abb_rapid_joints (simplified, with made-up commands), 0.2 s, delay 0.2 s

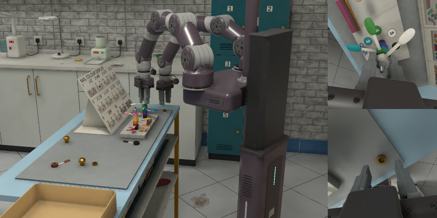R joints -3 58 20 68 0 33 -1, 539 -166 62, 1 0 -100, 7 -100 0, 44. L joints -20 42 33 65 -1 39 110, 502 32 120, 0 0 -100, 100 -1 0, 23. Torso joints 828. Base. Camera -841 1406 698, 63 -71 -31, -75 -66 -1
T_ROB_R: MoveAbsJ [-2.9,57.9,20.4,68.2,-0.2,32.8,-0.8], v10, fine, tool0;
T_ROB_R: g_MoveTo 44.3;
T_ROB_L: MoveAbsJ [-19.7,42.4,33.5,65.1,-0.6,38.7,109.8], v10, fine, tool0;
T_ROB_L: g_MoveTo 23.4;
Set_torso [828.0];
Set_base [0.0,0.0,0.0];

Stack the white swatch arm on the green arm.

T_ROB_L: MoveAbsJ [-19.9,43.3,33.7,64.7,-0.6,37.8,110.0], v20, fine, tool0;
T_ROB_L: g_MoveTo 17.4;
